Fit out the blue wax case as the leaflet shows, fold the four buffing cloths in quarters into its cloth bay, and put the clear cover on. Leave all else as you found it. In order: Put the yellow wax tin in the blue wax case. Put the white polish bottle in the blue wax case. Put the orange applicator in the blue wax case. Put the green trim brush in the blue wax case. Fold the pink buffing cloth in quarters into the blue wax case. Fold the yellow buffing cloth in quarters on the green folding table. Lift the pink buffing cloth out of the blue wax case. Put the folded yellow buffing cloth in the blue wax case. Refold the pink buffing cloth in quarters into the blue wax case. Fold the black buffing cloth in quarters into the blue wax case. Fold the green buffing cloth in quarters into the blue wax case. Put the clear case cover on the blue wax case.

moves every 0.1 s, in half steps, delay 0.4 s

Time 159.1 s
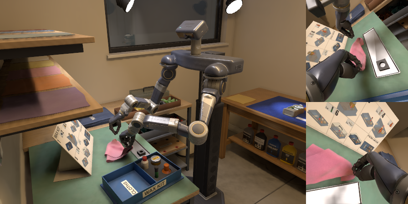C521 R434665562500600500400500491000t516544623i525551625m506550625r490541561l478540555e490651628 L462665520500600500573500432000t516452621i526447625m503450623r490457556l478458551e552624476

R496438499498484500500e457470500 L496440497500488500500
R498438500500482500500e457468502 L496438497500486500500
R498438500500480500500m499500500e461468500 L496436497500486500500
R498438500500478500500e464468499 L496436497500484500500
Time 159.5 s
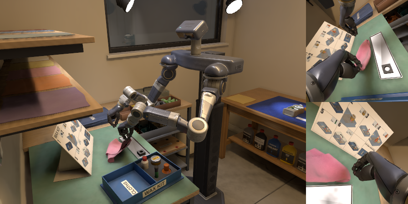C521 R433653562500600500402500481000t516544623i525551625m506550625r490541561l479540555e482646627 L461654520500600500579500438000t516452621i526447625m502450623r490457556l478458551e550619473

R500438500500474500500e465466501 L496438497500482500500
R500438500500470500500t501502499 L496440497500482500500
R498438500500470500500 L496440497500482500500
R498440500500470500500 L496438497500482500500e485458495
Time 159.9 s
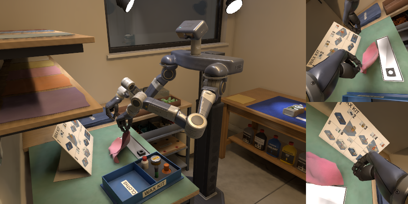C521 R432638562500600500407500464000t515544623i525551625m505550625r490541561l479540555e474639628 L459638519500600500586500449000t516452621i526447625m502450623r490457556l478458551e547612471

R500440498498470500500m501500500 L496436497500482500500
R500448500498474500500 L498448498500484500500
R500462500500482500500 L500464500500488500500
R502480500500490500500 L502480500
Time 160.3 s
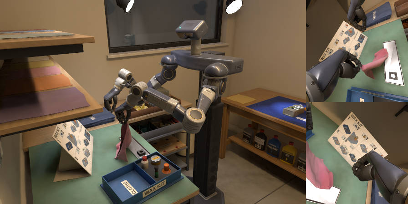C521 R431625561500600500418500443000t515544623i525551625m505550625r490541561l479540555e467631628 L458625518500600500592500461000t516452621i526447625m502450623r490457556l478458551e544604470

hold
R502498500
Rm500499500
hold
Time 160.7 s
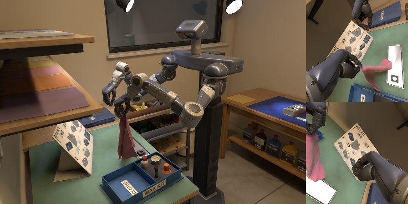C521 R431618561500600500425500434000t516543623i525551625m506550625r490541561l479540555e463626627 L458618518500600500595500468000t516452621i526447625m502450623r490457556l478458551e542598470

hold
hold
hold
hold
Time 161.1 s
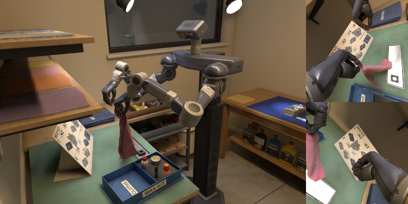C521 R431618561500600500425500434000t516543623i525551625m506550625r490541561l479540555e463626627 L458618518500600500595500468000t516452621i526447625m502450623r490457556l478458551e542598470

hold
hold
hold
hold
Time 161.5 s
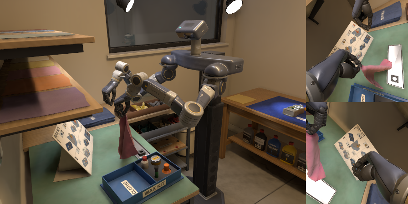C521 R431618561500600500425500434000t516543623i525551625m506550625r490541561l479540555e463626627 L458618518500600500595500468000t516452621i526447625m502450623r490457556l478458551e542598470

hold
hold
hold
hold
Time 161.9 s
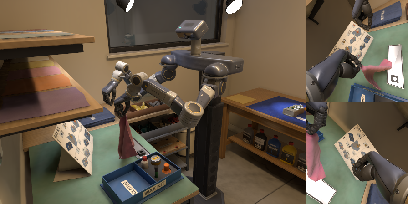C521 R431618561500600500425500434000t516543623i525551625m506550625r490541561l479540555e463626627 L458618518500600500595500468000t516452621i526447625m502450623r490457556l478458551e542598470

hold
hold
hold
hold
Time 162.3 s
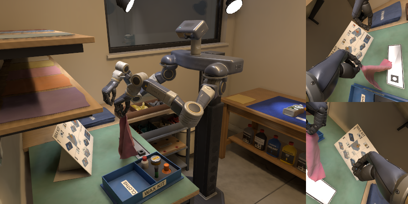C521 R431618561500600500425500434000t516543623i525551625m506550625r490541561l479540555e463626627 L458618518500600500595500468000t516452621i526447625m502450623r490457556l478458551e542598470

hold
hold
Re502506488
Re507514475
Ri500499500e510516471 L502498500500498502500
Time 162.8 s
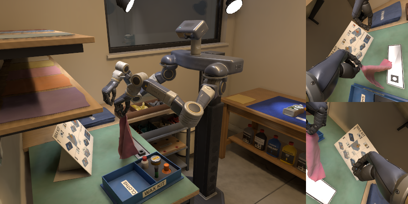C521 R431618561500600500425500434000t516543623i525551625m506550625r490541561l479540555e463626627 L458618518500600500595500468000t516452621i526447625m502450623r490457556l478458551e542598470

R505502503498504498500t500495501i501505501m500507501r500500501l500500501 L500492500500494502500
R511506508495508497500t500480502i502518502m500520502r500500502l500500502 L500486502500488500500
R515508517491512496500t500470501i501526501m500530501r500501504e511516514 L495478505500482500500
R518508520489514494500t500473500i500522500m500521500l500500502 L493474507500478500500
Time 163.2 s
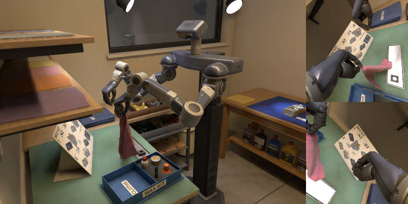C521 R431618561500600500425500434000t516543623i525551625m506550625r490541561l479540555e464628623 L457618518500600500595500468000t516451621i526447625m502450624r490457556l478458551e542598470

R520510520487514493500i499516499m500515499r500500502l500500502 L493472505500474500500
R520512520487516493500i498508499r500499501 L493470503500474500500e484466507
R522512521487516493500r500499501l500500501 L493470505500474500500
R522512521487516491500l500500501 L493472505498474500500
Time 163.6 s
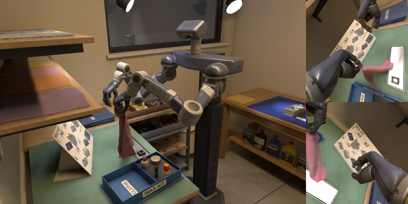C521 R434620564503600493420499440043t516517624i526574627m506576626r490541564l479540557e467632625 L456615518500600500598500480000t516451621i526447625m502450624r490457556l478458551e540595471

R522514521487516491500t499501500m501499499 L493472505498476500500
R520512520487516493500l501499501 L493472503500476502500
R522512521487516493500 L493474503500474502500
R523512519487516491500 L495478503500472500500
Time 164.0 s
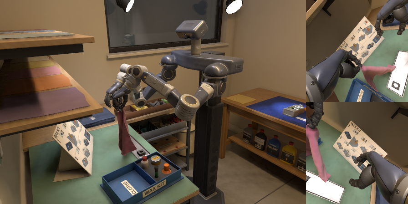C521 R437623567506598484414497449057t516511624i524582626m506583626r490541565l478540558e474639627 L454609519500600500600500497000t516451621i526447625m502449624r490457556l478458551e536588473

R521512518487516493500 L498484502500474500500
R521512516487516493500 L498490498500474500500
R522514511487516493500 L498494498500474500500
R522514504487516495500 L501496496500476500500e487484514
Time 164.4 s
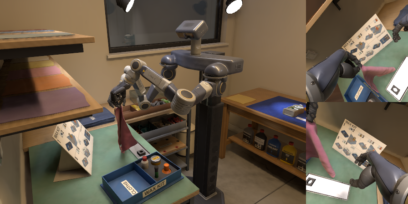C521 R442626571509596473408498461055t515512624i524582626m507581625r490540566l479539560e481645629 L452604520500600500599500517000t516451621i526447625m502449624r490457556l478458551e532583476

R521512496486516499500 L501496496498476500500
R522512490485516501500 L501496496500474500500
R523512486485516501500 L501498496500474500500
R522512484486518499500 L501498496500474500500
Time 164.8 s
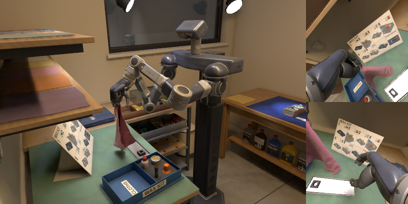C521 R446629574510592462404499472055t515512624i524582626m507581625r490540566l479539560e491651628 L451602520500600500593500536000t516451621i526447625m502449624r490457556l478458551e529580479

R522512484484518499500 L500496498500474502500
R522514484484516501500 L501496496498474500500e489486516
R522514484485516501500 L501496496498474500500
R522512484485516501500 L500496498500476500500
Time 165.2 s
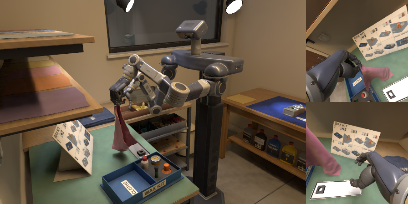C521 R450631571505587451401497485055t515512624i524582626m507581625r490540566l479539560e503656626 L451601518500600500585500553000t516451621i526447625m502449624r490457556l478458551e526578482

R522512484485516501500 L501498496500476500500
R523514484485516501500 L501498496500474500500
R522514484485518501500 L500496498500474500500
R522514484484518501500 L500496498500474500500e490480518
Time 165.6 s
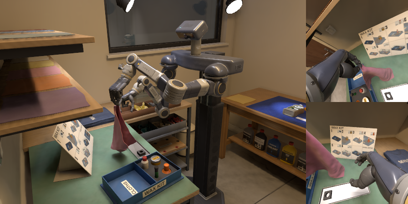C521 R454634567498581441400496498055t515512624i524582626m507581625r490540566l479539560e519660623 L450601518500600500573500569000t516451621i526447625m502449624r490457556l478458551e524576486

R522514484484516501500 L500498498500474502500e495468515
R523514484485516501500 L501496496500474502500e495470517
R522514484485518501500 L501496496500474500500e494470521
R522512484485516501500 L499496496500476500500
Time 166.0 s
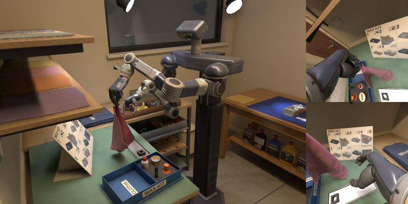C521 R458637563488573432401496513055t515512624i524582626m507581625r490540566l479539560e537659622 L450601517500600500556500583000t516450621i526447625m502449624r490457556l478458551e521573490

R522512484485516501500 L499496496500476500500
R522514484485516501500 L500498498500476500500
R517510487488512500500e539480510 L500498498500480500500
R512506492492508500500e518488510 L502498498500484500500
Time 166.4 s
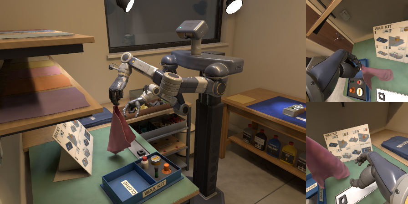C521 R462640560480566427403497525055t515512624i524582626m507581625r490540566l479539560e554654624 L449600516500600500541500591000t516450621i526447625m502449624r490457556l478458551e520567494

R507504495496504501500e507496507
hold
hold
hold
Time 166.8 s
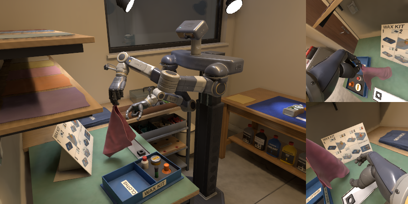C521 R465642556472558424406500535055t515512624i524582626m507581625r490540566l479539560e563649626 L449600515500600500525500597000t516450621i526447625m502449624r490457556l478458551e518567498

hold
L502498500
hold
hold
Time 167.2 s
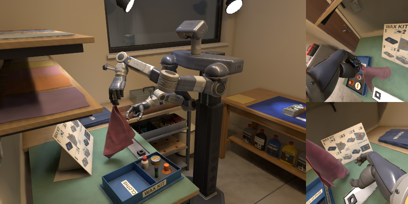C521 R465642556471557423406500535055t515512624i524582626m507581625r490540566l479539560e563649626 L449600515500600500524500597000t516450621i526447625m502449624r490457556l478458551e517567498

hold
hold
hold
hold
